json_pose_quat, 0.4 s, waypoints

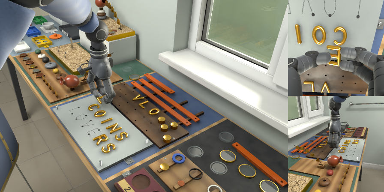R 503 201 37, 2 0 -100, -52 85 -1, 17, tips 0 -21 159, 15 18 159, -15 18 159. Base. Camera 596 -680 623, 6 83 -55, 100 -6 2
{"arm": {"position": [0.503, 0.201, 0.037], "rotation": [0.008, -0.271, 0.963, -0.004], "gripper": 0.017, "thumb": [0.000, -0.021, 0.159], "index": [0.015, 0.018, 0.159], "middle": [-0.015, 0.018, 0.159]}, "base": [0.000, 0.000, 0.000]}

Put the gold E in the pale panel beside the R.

{"arm": {"position": [0.487, 0.097, 0.037], "rotation": [0.003, -0.275, 0.961, -0.007], "gripper": 0.002, "thumb": [0.000, -0.016, 0.155], "index": [0.015, 0.014, 0.158], "middle": [-0.015, 0.015, 0.158]}}
